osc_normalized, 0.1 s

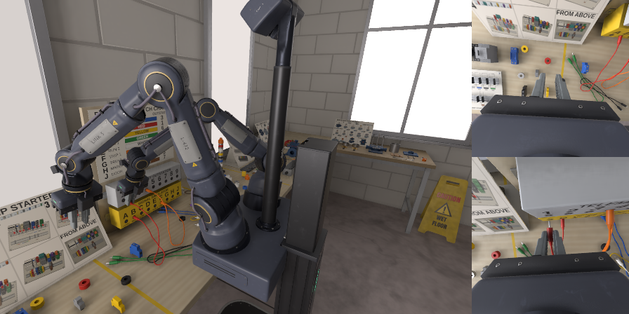R 526 161 180, 38 0 -92, -1 -100 0, 11. L 412 404 262, 27 -1 -96, -1 -100 0, 20. Base. Camera -272 685 679, 47 -82 -32, -86 -51 4

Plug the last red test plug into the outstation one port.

[0.018, -0.001, 0.000, 0.000, 0.000, 0.000, 1.00, 0.000, 0.000, 0.000, 0.000, 0.000, 0.000, 0.64, 0.000, 0.000, 0.000]
